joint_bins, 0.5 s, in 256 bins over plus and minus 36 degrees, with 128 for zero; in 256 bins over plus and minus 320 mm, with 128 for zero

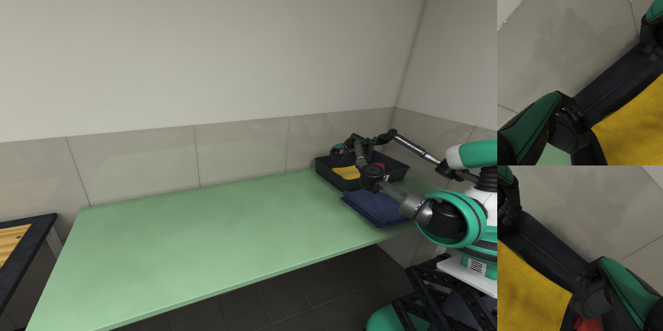R joints 97 17 -53 53 44 -70 23, 785 -142 150, 13 1 -99, 99 7 13, 32, tips 15 24 124, 21 70 126, 4 70 125, -12 70 121, -28 73 109. L joints 107 11 -76 47 57 -64 34, 785 67 153, 14 -1 -99, -99 7 -14, 32, tips 15 -23 125, 21 -70 126, 4 -70 125, -12 -71 122, -28 -72 109. Torso joints 143. Base. Camera -280 1081 774, 84 -31 -45, -35 -94 1

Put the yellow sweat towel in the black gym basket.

129 130 129 134 128 123 130 85 128 128 128 128 128 128 128 128 128 128 128 128 128 128 128 129 133 129 138 126 124 132 86 128 128 128 128 128 128 128 128 128 128 128 128 128 128 128 128 128 128 128
